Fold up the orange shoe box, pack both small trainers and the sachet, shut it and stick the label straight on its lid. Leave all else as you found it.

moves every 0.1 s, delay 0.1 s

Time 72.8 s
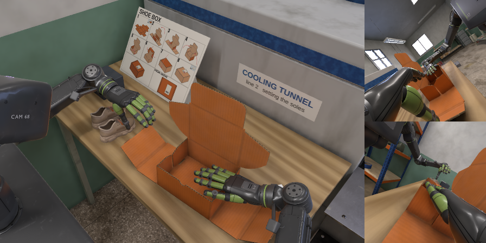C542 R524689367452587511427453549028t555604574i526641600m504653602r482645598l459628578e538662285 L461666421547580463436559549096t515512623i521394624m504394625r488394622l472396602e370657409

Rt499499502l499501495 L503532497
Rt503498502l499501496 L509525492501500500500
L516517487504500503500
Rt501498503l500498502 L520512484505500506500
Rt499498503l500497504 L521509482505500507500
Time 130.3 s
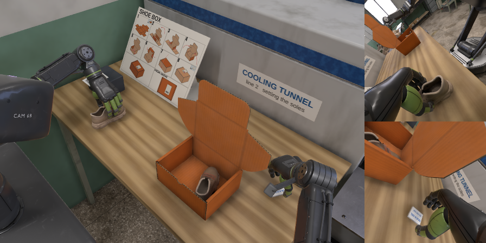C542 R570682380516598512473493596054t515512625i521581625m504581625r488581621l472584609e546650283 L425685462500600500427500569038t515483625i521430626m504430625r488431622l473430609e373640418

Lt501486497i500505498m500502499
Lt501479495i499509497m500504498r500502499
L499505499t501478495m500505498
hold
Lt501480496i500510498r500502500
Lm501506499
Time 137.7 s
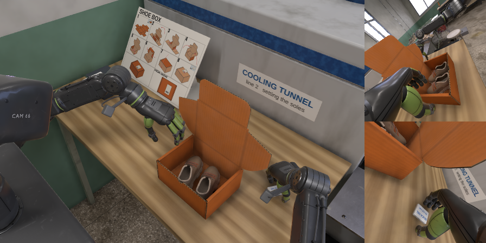C542 R571689381519598511473494596054t514512624i521581625m504581625r488581621l472584609e545651283 L484660404521598495406522528055t515488624i521418626m505419625r487419622l472416610e384647417

Rt504502501 L481494521495491485500
L482494521495491485500
Rt504502500 L487497520497491485500
L492500517499490485500
L496503514501490485500e477497488
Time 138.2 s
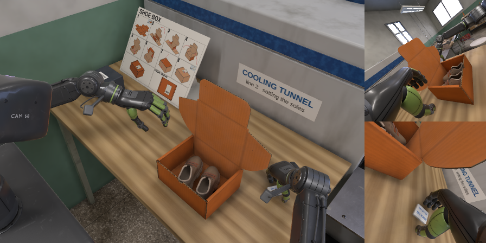C542 R571689381519598511473494596054t514512625i521581625m504581625r488581621l472584609e545651283 L476657415549587494413549511055t515488624i521418626m505419625r487419622l472416610e361646410

Rt504502500 L499504513502489486500
Rt505502500 L500505512502489486500
L500505512501489485500
L500506512501489485500
L501505513502489486500
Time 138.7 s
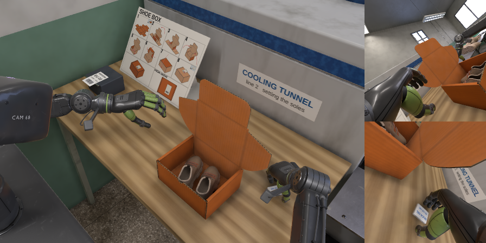C542 R571689380519598511473495596054t515512624i521581625m504581625r488581621l472584609e545652283 L475658423568573506427569498055t515488624i521418626m505419625r487419622l472416610e352647404

L501505512502489486500e506545473
L501505512502489485500e517567458
L500506513502489485500e529573446
L500506512502490487500e537563445
Rt505502501 L500504507501493492500e527537464
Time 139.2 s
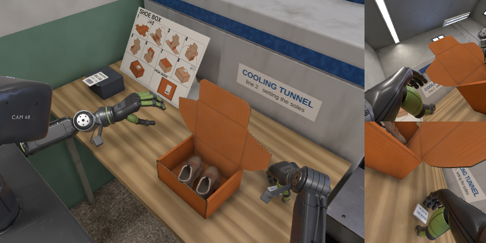C542 R571689381519598511473494596054t515512624i521581625m504581625r488581621l472584609e545652283 L476661430583551524451586488055t515488624i521418626m505419625r487419622l472416610e358673386

hold
hold
hold
Rt505502500
hold
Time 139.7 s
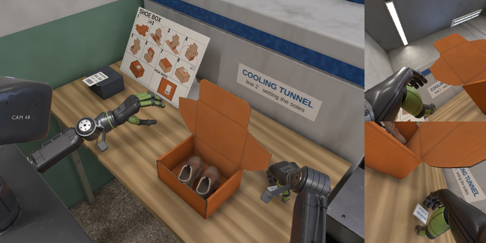C542 R571689381519598511473494596054t515512625i521581625m504581625r488581621l472584609e545652283 L476662433585543531460590485055t515488624i521418626m505419625r487419622l472416610e365683377

L501498498
L502498498
hold
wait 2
R499503499t502506500i500495500m500495500r500495500l500494500
R499500499t501505500
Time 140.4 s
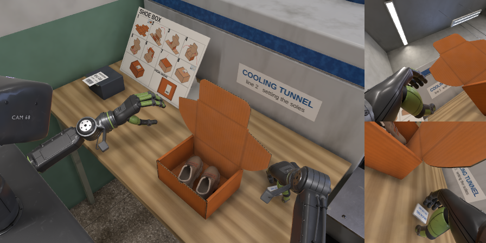C542 R571689380519598511473494596054t515512624i521581625m504581625r488581621l472584609e545652283 L476662433585543531460590485055t515488624i521418626m505419625r487419622l472416610e365682378

Rt500505500i500495500m500495500r500495500l500495500
R499500499t500505500i500496500m500495500r500495500l500495500
Ri500496500m500495500r500495500l500495500 L499499499
Rt500505500i500496500m500495500r500496500l500495500
Rt501505500i500496500m500495500r500496500l500495500
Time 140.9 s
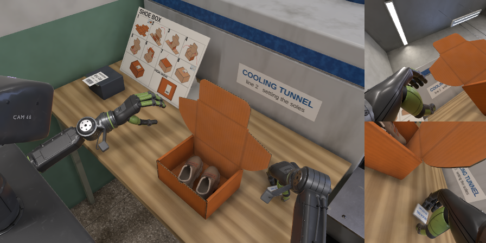C542 R571689380519598511473494596042t514516625i521574625m504573625r488573621l472575609e545652283 L476662433585543531460590485055t515488624i521418626m505419625r487419622l472416610e364682378

Rt501506500i500496500m500495500r500496500l500495500
Rt501506500i500496500m500495500r500496500l500495500
Rt501506500i500496501m500495500r500496500l500495500
Rt501507500i500496501m500494500r500496500l500495500
Rt501504499i500500499m500499499r500495500
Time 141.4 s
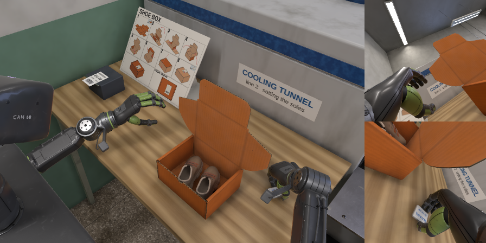C542 R571689380518598511473494596031t514521625i521568626m504566626r488567621l472567609e545652283 L476662433585543531460590485055t515488624i521418626m505419625r487419622l472416610e365682378

R500497499t501508498i500498499m500499499
R500493499t501513497i500496498m500498498
R500490499i500494499m500496499
R499489499t500510498i500493498m500495498r500498500l500499500
R499486499t500504500i500497500m501493498
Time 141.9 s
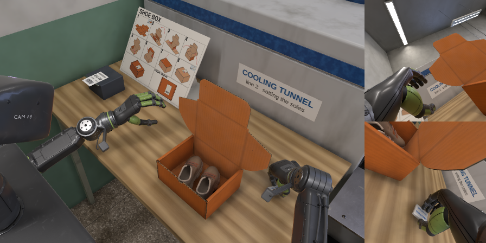C542 R571687380518598511473494596024t515527624i521565625m504566626r488562621l472564609e545651283 L477662433585543531460590485055t515488624i521418626m505419625r487419622l472416610e365682378

R500483499
R500487499t500504499
Rt500507499i500498500m500493498r499498500l500497500
hold
hold
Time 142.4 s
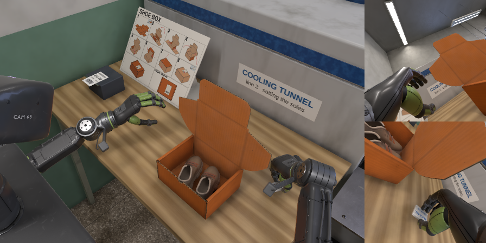C542 R571681380518598512473494596023t515526624i521563625m504565626r488560621l472562609e546649283 L476662433585543531460590485055t515488624i521418626m505419625r487419622l472416610e364682377

R500491482501500499500
R500483464501499497500
R500479455501498496500t499508498i500497499m500492497
R497479458501498496500t499509498
R484482469502498495500t499510498i500496499
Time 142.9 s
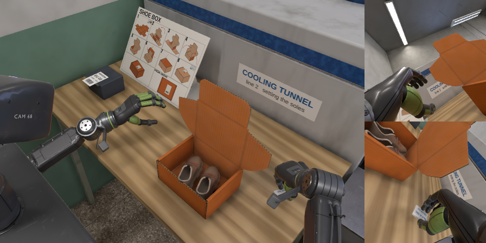C542 R571676368522597513471494596022t515527625i521563625m504565626r487558621l472560609e548648270 L476662433585543531460590485055t515488624i521418626m505419625r487419622l472416610e364682377

R468485482502498494500m501492497
R457487490502498493500
R454487493502498493500
R455488497502497493500t501510497
R457487503503496493500
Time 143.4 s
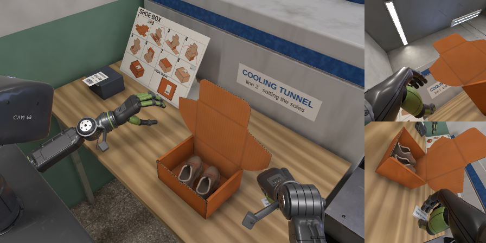C542 R555668358533593518467494594022t514527625i521563625m504565626r487558621l472560609e548646256 L476662433585543531460590485055t515488624i521418626m505419625r487419622l472416610e365682378

R459487513503495493500
R461486521503494493500
R463485525502494493500t500508498i500497499m500491496
R464486526502493494500t500506499i500498499m500492496
R467493528502488496500
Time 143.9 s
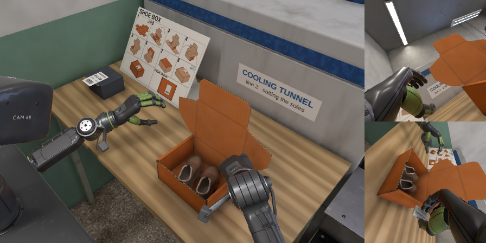C542 R536662365542587525459494591021t514528624i521563625m504565626r487558621l472560609e548649267 L476662433585543531460590485055t515488624i521418626m505419625r487419622l472416610e365682378

R471500529501484499500
R474503530501482500500t500508498
R475505531501483500500
R478512531500489500500t500510498
R483521530499495500500i500498500m501492497
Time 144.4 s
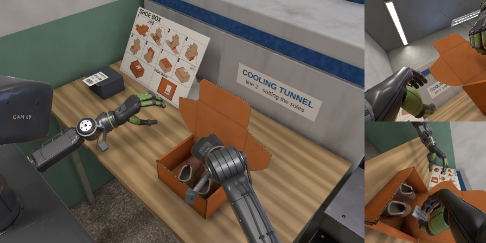C542 R518661383537584538435495576022t514526624i521563625m504564626r487558621l472560609e545650285 L476662433585543531460590485055t515488624i521418626m505419625r487419622l472416610e365682378

R491531525498499499500t500511498
R498535518498501498500i500497499
R501528508t500510498m500490496
R501519501500501499500
R501509499t502507499i499493498m500500501r500498500l500498500
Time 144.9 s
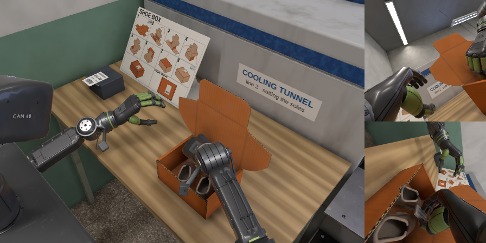C542 R514676396538585536432499574016t513530624i521564625m504558623r487558621l472560609e539656295 L476662433585543531460590485055t515488624i521418626m505419625r487419622l472416610e364682378

Rt502503499i500497500m500502502
Rt501503499i500498500m500501501r500497500
Rt500499502i500500502m500498502r500495500l501495500
Ri500499501m500497501
Rt500500502i500497501m500496501r501496500
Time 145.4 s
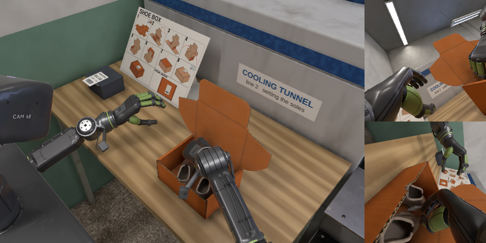C542 R514679396538585536433499574005t515538623i521558625m504557625r487555621l472557609e539657294 L476662433585543531460590485055t515488624i521418626m505419625r487419622l472416610e365682378

Rt500504500i500495500m500495500
R499493497t500492500i500508500m500511500r500511500l500512500
R495474492502499501500t500479500i500517500m500524501r500525500l500526500
R494458488503499503500t500468500i500532500m500535500r500530501l500529501
R498457485503501507500t500470500i500529500m500525500r500530500l498527498
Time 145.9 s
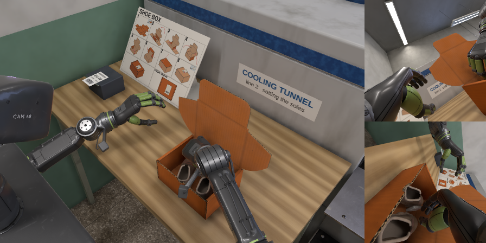C542 R513675395538585537432498573020t515529625i521564626m504565626r487563622l472566610e539656294 L476662433585543531460590485055t515488624i521418626m505419625r487419622l472416610e365682378

R504466484503503511500i500520499m500518498r500519500l501515497
R510473484503505514500m500508499r500511499l501507498
R513477484503507516500l501503499
R514479484503508516500l500502499
R513480484503508516500l500502499
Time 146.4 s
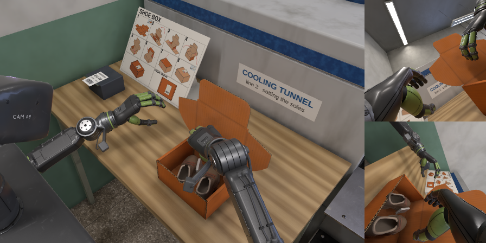C542 R515657387522589541440480577080t515499625i521594625m504594625r487594622l473593608e544652287 L476662433585543531460590485055t515488624i521418626m505419625r487419622l472416610e365682377

R513480484503508517500
R513480483503508517500
R514480483503508516500
R514480484503508516500
R513480484503508517500
